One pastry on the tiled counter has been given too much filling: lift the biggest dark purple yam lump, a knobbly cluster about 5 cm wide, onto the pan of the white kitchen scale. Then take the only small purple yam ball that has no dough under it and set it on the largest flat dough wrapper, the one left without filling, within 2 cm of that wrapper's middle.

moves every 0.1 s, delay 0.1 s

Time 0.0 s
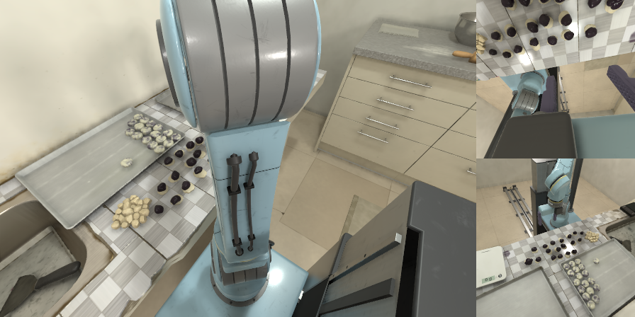C549 R480580369500600500557500582072e501516291

hold
R501502504500502500500
R502506510500506500500
R503511518500510500500
R504515526500512500480
R505518531500513500500
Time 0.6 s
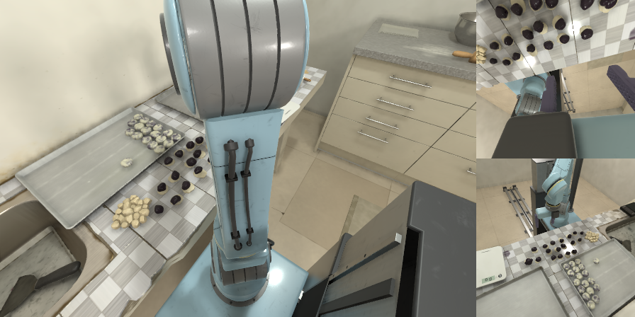C549 R481584374500600500565500576070e500517295

R505519534500514500500
R505520533500515500500
R505521534500517500500
R505521533501517500500
R506522533501517500500
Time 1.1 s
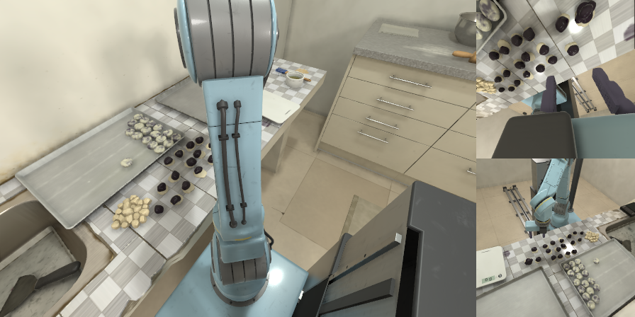C549 R484595393500600500584500554052e497520314

R505523531500517500500
R505524531500517500500
R504525528500516500500
R504526524500515500500
R503525517501515500500
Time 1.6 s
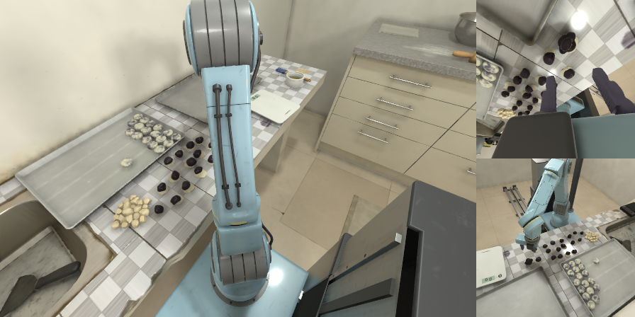C549 R487608409500600499597500525052e495527333

R501522509501514500500
R501518503500512500500
R501514501500510500500
R500508500500506500500
hold
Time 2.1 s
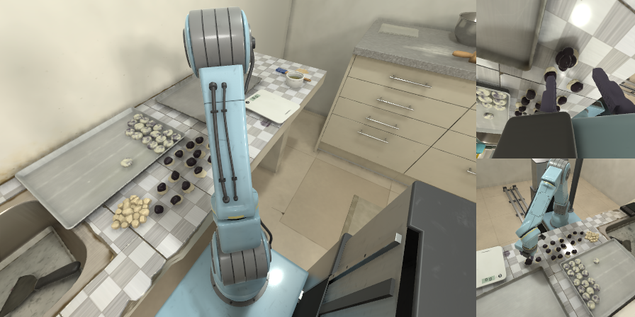C549 R487618413500600500600500502052e493532340

R500500500
R500500500
hold
R499505499
R498511499
R498516499
R499519499
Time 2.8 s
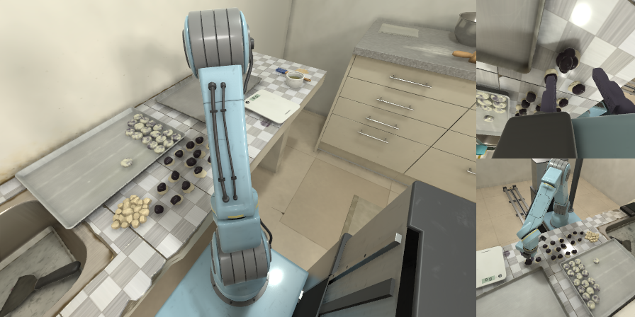C549 R487621413500600500600500502052e492533341

R500519499500501500500
R500516500
R500512500
R500509500500500500481
R502506500
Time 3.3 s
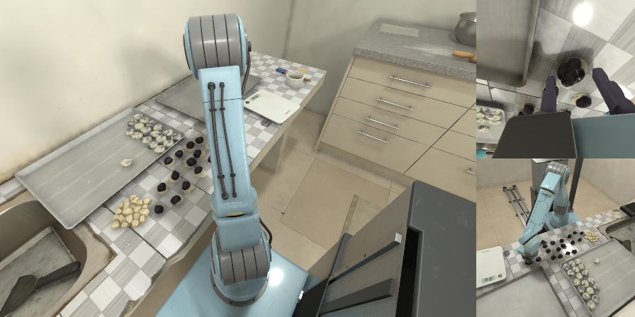C549 R487630413500600500600500501052e491535345

R504502500
R504500500
hold
hold
R500499500
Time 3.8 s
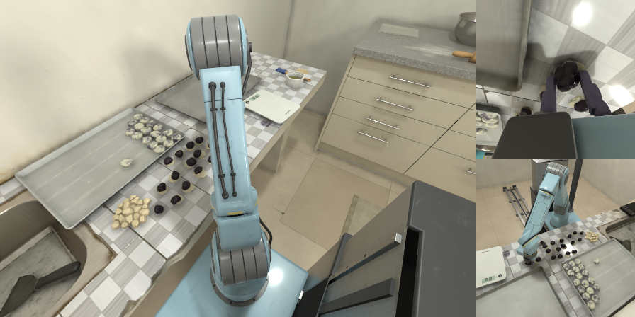C549 R488631413500600500600500501033e492535345

R500493501
R500485501
R501476501
R503471501
R506475503
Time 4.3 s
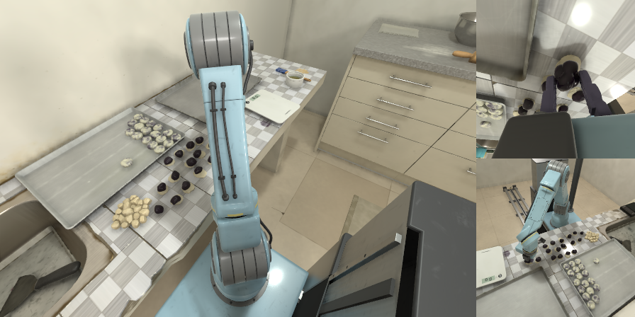C549 R488623413500600500600500501033e492534343

R507483504
R505492503
hold
hold
hold
R509499505
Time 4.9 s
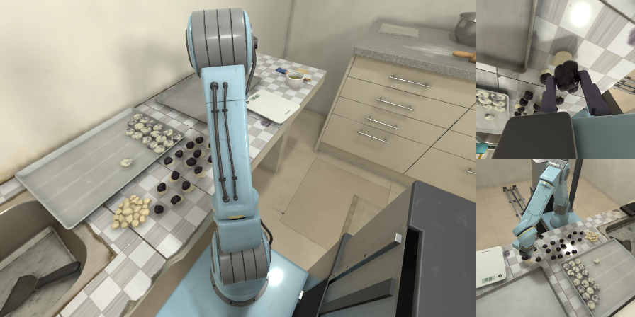C549 R491617414500600500600500501033e494532341

R519499512
R530500519
R538500523
R545499526
R545499527501500500500
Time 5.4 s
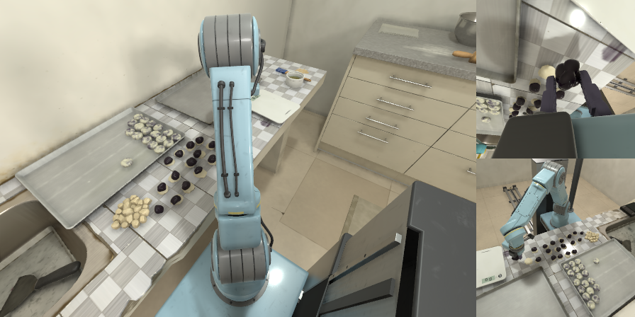C549 R503617422500600500600500501033e498536347

R545500528
R543500526
R540501524
R535503521
R526511516
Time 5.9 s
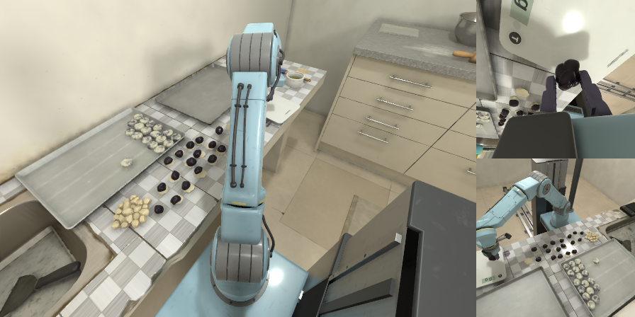C549 R527616436500600500600500501033e510547359

R519518511
R510520506
R503519502e507506504
R500514500e505503502
R500510500500500500518
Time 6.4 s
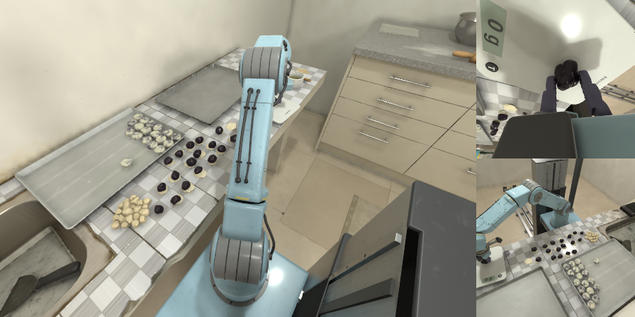C549 R536625442500600500600500501033e516555365

R497505500
R496501500
R497499500
hold
hold
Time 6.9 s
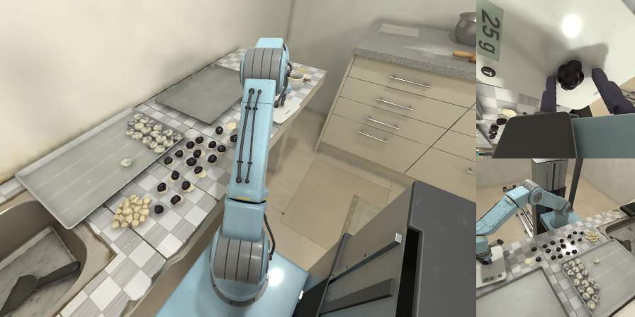C549 R535628442500600500600500501051e515555366

hold
hold
R500488500
R499475498
R492466490
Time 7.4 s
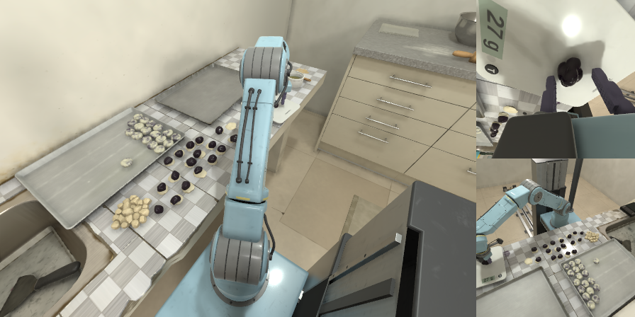C549 R535624441500600500600500501051e515554365

R484465480
R476476468500503500500
R470491460500505500500
R467499458500507500500
R466500457499509500500
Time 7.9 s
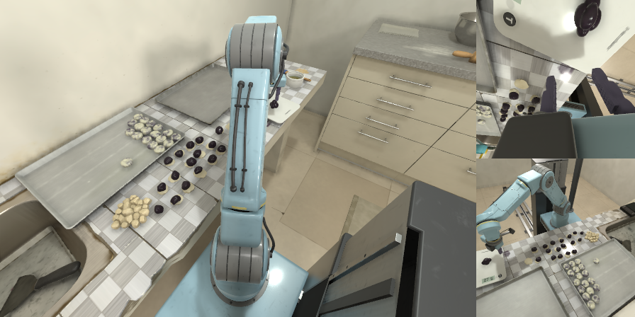C549 R523612426500600501600500496051e509540351

R467500457499510500500
R467500457500510500484
R467500457500511500500
R467500457499512500500
R467500457499513500500
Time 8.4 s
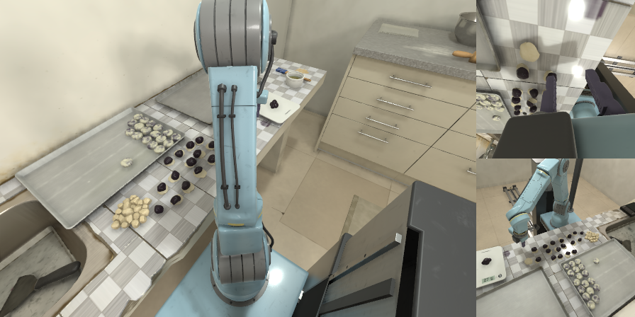C549 R505613402500600501597500475037e499527331

R467500458500513500500
R467500457500513500500
R467500457499514500500
R467500457499514500500
R467500457499514500500
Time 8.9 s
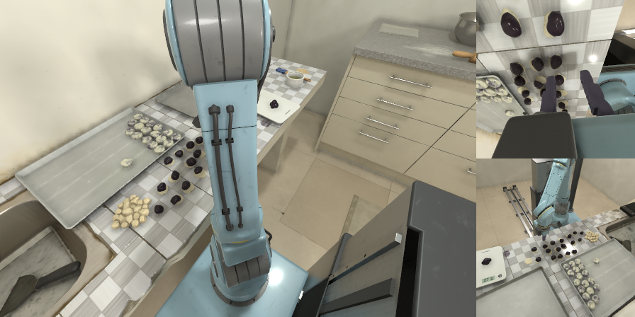C549 R486613378500600501587500451035e496520311

R467500457500514501500
R467500458500514501500
R467500457499514500500
R467500457499513500500
R467500457500513500500
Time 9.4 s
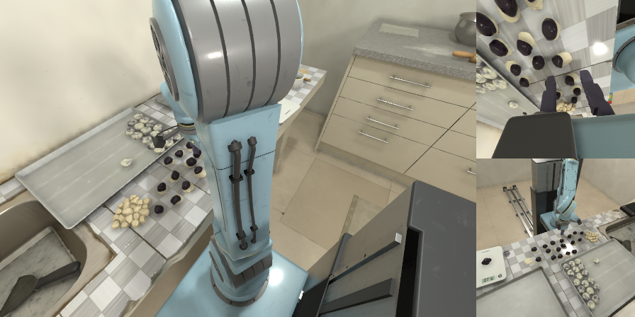C549 R468613354500600501571500430035e498517295

R467501458499512500500
R466503457499512500500
R467505459500511501500
R471508463500510501500
R475510469499509500500
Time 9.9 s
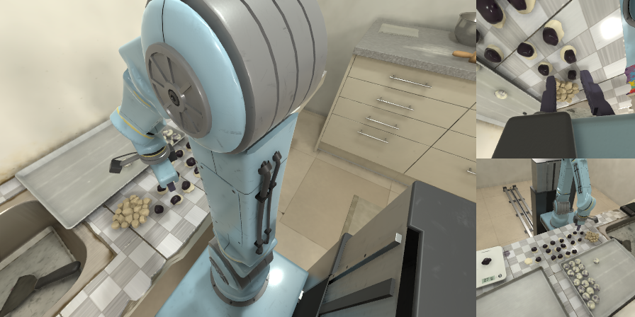C549 R450615331500600501553501415035e500516287

R481508477499508500500
R487506485499507501500
R494503493
R498501498500501500500
hold
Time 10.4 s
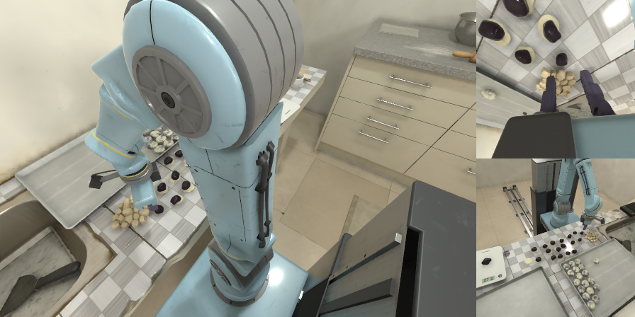C549 R443618322500600500543500410035e497516288

hold
R500508501499500500497
R499516502
R499520502
R500522500
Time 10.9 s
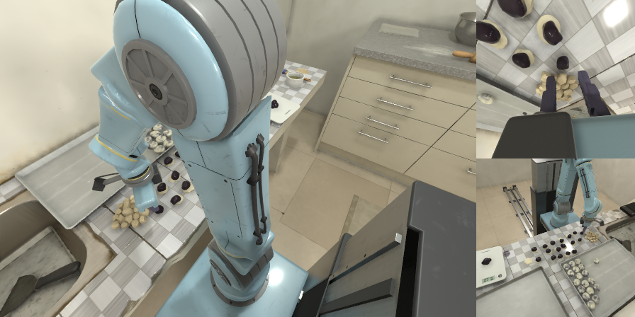C549 R443623323500600500543500410032e495517291

R500520500
R500516500
R500512500
R501508500500500500486
R501504499
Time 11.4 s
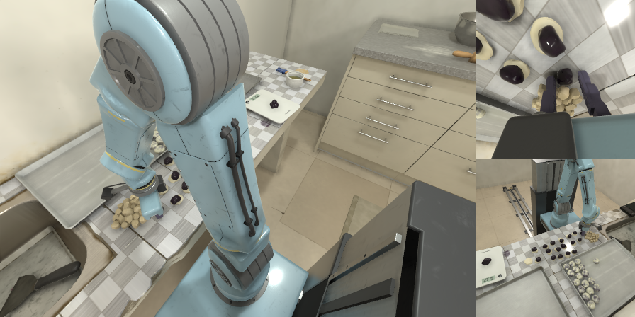C549 R443632322500600500543500410032e488518297

R501501498
hold
hold
hold
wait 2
R500494500
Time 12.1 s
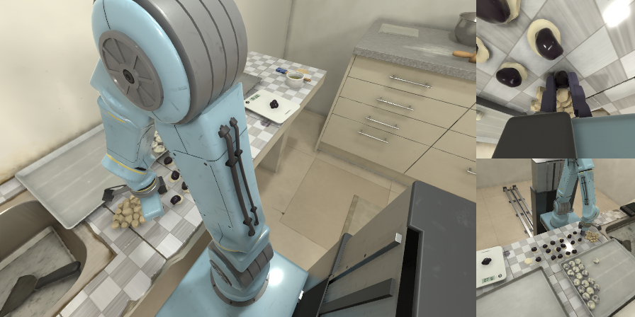C549 R443633322500600500543500410018e488518298

R500486500
R501479501
R502477503
R503480506
R504486507
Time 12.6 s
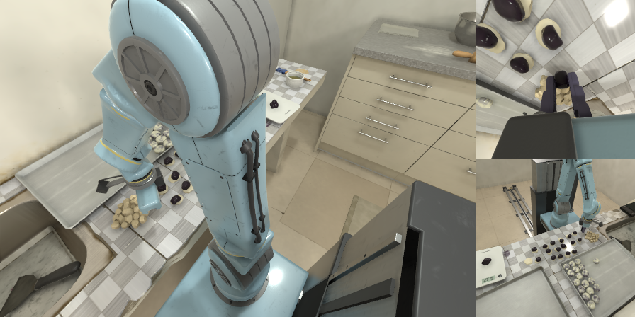C549 R444623323500600500543500410018e494517292

R502492505
hold
hold
hold
R506500509
R511500520
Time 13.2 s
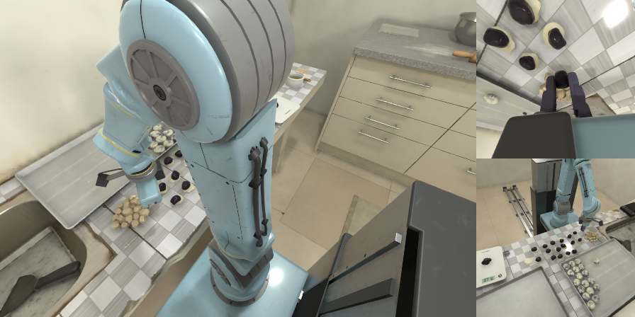C549 R445620325500600500543500410018e496517290

R517500531
R521500540
R524500546
R525500548
R525499547
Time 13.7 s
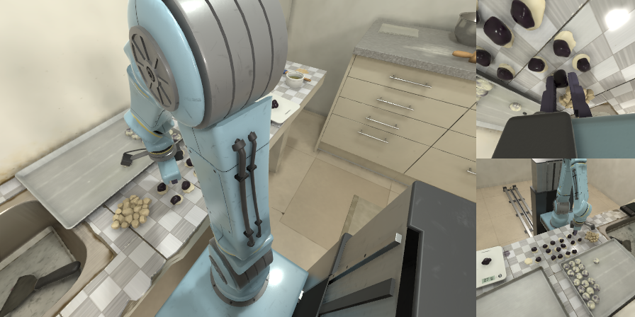C549 R455620343500600499543499410018e495517295

R526499547
R526500548
R525500548e499506530
R525500549
R526500548
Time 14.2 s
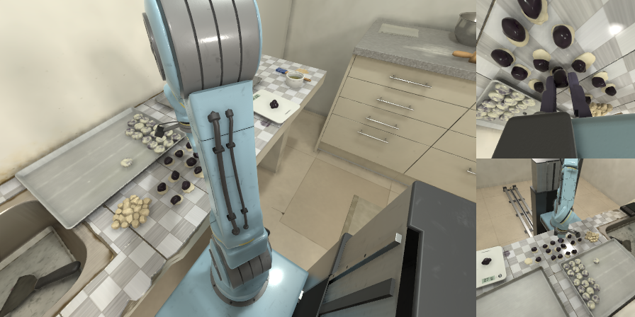C549 R469620369500600499543499410018e493519309

R525500547
R525500547
R525500546501500501500
R524500545
R522501541
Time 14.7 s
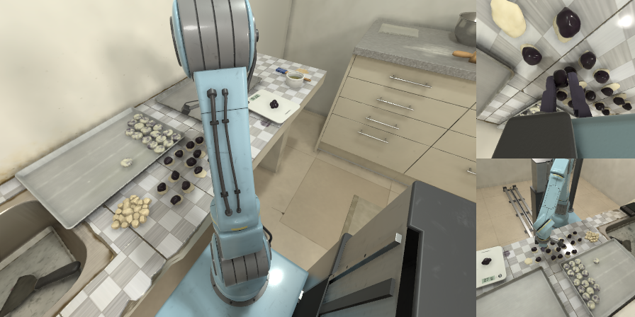C549 R483620395500600500543500410018e493525327

R519503536
R515510528
R511517520
R505520510
R502519504
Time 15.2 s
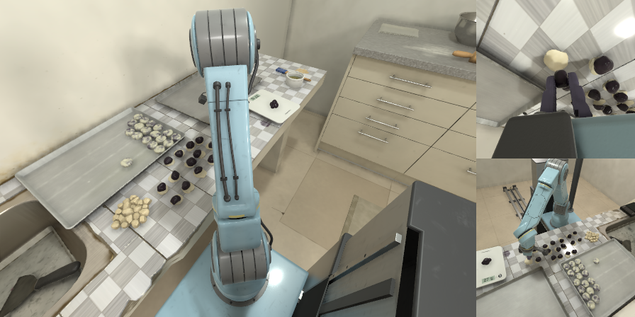C549 R492624413499600500543500410018e495533342

R501515501
R500510500500500500514
R499505501
R498501503
hold
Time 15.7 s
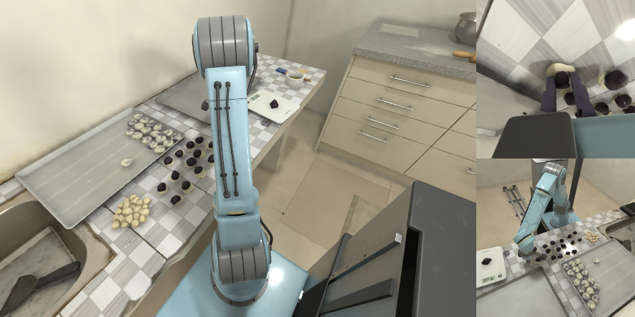C549 R493631414499600500543500410027e495536346

hold
R500500500
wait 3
R500490500
R500477500500500500540
R501463496
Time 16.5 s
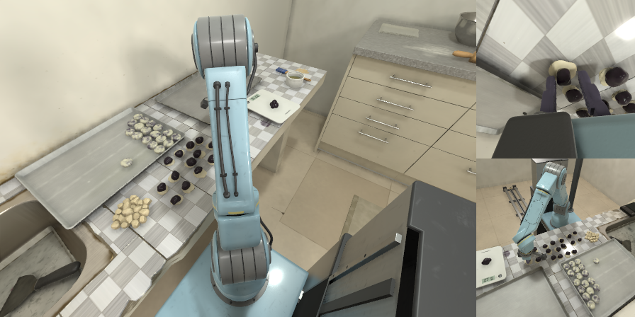C549 R492628415499600500543500410032e494535346

R501456491e506485477
R503456481
R505461474
R503470476
R502481483
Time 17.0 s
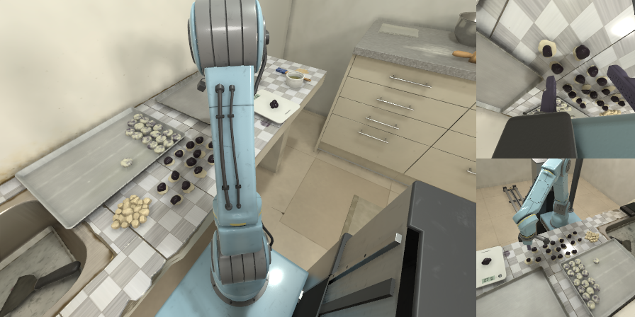C549 R494606406499600500543501410072e497527332

R501492492
hold
R500500500
hold
hold
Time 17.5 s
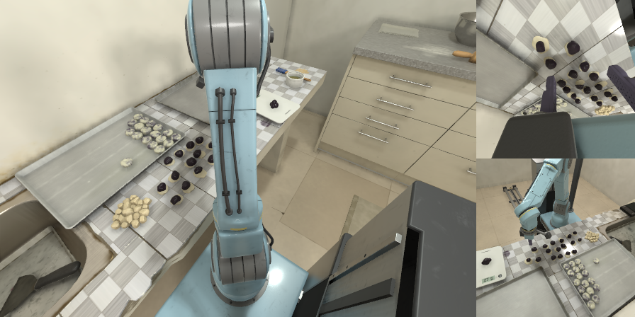C549 R494602402499600500543500410072e498524326

hold
hold
hold
hold
hold
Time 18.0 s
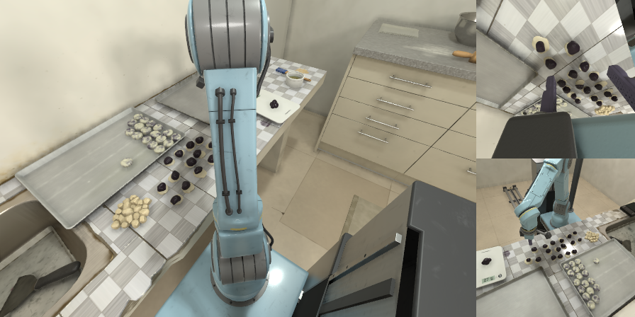C549 R494602402499600500543500410072e498524326

done
